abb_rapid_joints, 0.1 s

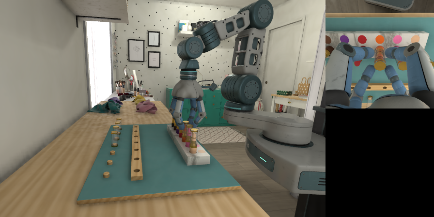R joints 37 -58 -13 137 0 56 -35, 409 -11 108, 0 0 -100, 54 84 0, 38, tips 0 -28 157, 27 0 157, 0 29 157, -27 0 157. Torso joints 483. Base. Camera 466 597 282, 5 -98 -20, -100 -5 2
MoveAbsJ [36.6,-58.5,-13.3,137.0,-0.3,56.2,-35.0], vmax, fine, tool0;
g_MoveTo 37.7;
Set_thumb [0.0,-28.0,157.0];
Set_index [27.4,0.0,157.0];
Set_middle [0.0,28.8,156.7];
Set_ring [-27.3,0.0,157.0];
Set_torso [483.3];
Set_base [0.0,0.0,0.0];

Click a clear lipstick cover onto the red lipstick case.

MoveAbsJ [36.6,-58.5,-14.1,136.2,-0.3,57.8,-35.0], vmax, fine, tool0;
g_MoveTo 38.2;
Set_thumb [0.0,-29.1,157.0];
Set_index [28.7,0.0,157.0];
Set_middle [0.0,28.3,157.7];
Set_ring [-28.6,0.0,157.0];
Set_base [0.1,0.0,0.0];
